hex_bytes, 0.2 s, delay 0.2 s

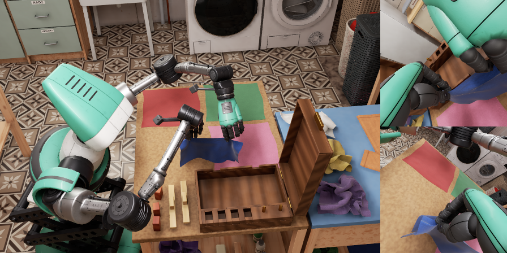R -48 1014 993, 1 100 1, -4 -1 100, 0, tips 12 41 123, 21 49 125, 3 51 126, -12 47 122, -28 49 109. L 96 1014 991, 18 98 1, -4 0 100, 0, tips 16 -47 125, 23 -58 128, 5 -45 123, -12 -47 122, -28 -49 110. Base. Camera 1171, -3 70 72, 100 4 0

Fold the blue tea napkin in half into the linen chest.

7727E580A8027F47E6FFF8008008008008008008008008008008008008008008007797F081E7E97D17E9FFF800800800800800800800800800800800800800800800800800800
